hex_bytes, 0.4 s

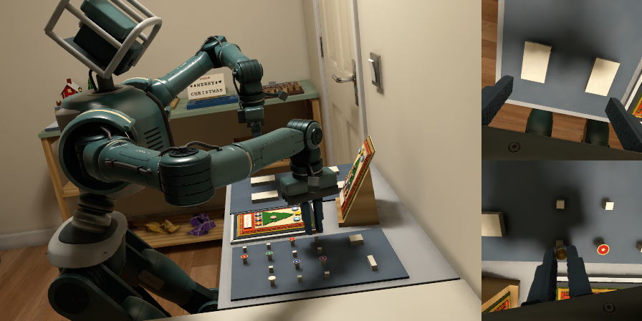R 83 500 1046, 0 100 2, -97 0 -25, 13. L -11 413 1408, -1 100 0, 0 0 -100, 110. Base. Camera 535, -4 30 95, 99 15 0

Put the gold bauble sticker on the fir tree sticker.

4958FD7C3800800800EB5800800800800800800011800800800
